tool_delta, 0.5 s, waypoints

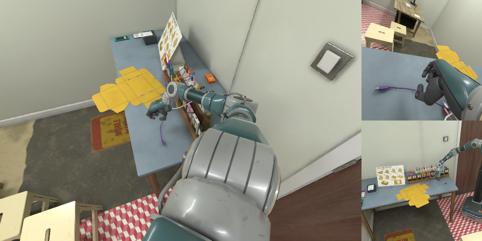R -125 700 542, -1 99 -12, -99 1 17, 10, tips 17 29 106, 18 65 107, 6 43 74, -10 40 66, -21 39 60. Base. Head -65 52. Camera 1590, 0 79 61, 100 0 0

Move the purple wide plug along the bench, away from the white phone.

R529484563508506439499t500500500i500500500m500500500r500500500l500500500 B500500500 E499500
